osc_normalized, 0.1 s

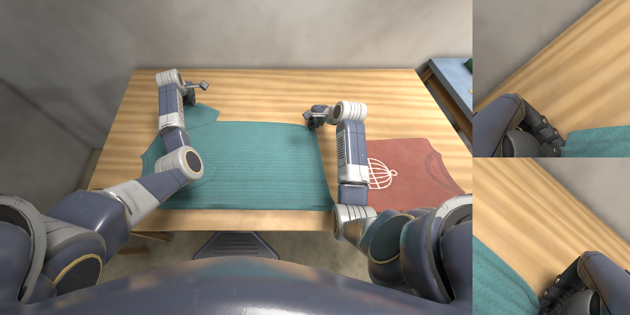R 572 -308 815, 0 0 -100, 100 0 0, 0, tips 15 36 124, 21 48 125, 4 46 125, -13 47 121, -27 48 110. L 698 195 817, 0 0 -100, -100 -1 0, 0, tips 14 -45 124, 22 -53 126, 5 -49 125, -13 -47 121, -28 -49 109. Base. Head 0 62. Camera 97 0 1433, 47 0 -88, 0 -100 0

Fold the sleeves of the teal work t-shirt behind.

[-0.005, 0.000, 0.009, 0.001, -0.005, 0.000, 1.00, 0.000, 0.000, 0.000, 0.000, 0.000, 0.000, 0.000, 0.000, 0.000, 0.000, 0.000, 0.000, 0.000, 0.000, 0.000, -0.016, -0.001, 0.027, 0.004, -0.003, -0.002, 1.00, 0.000, 0.000, 0.000, 0.000, 0.000, 0.000, 0.000, 0.000, 0.000, 0.000, 0.000, 0.000, 0.000, 0.000, 0.000, 0.000, 0.000, 0.000, 0.000, 0.000]
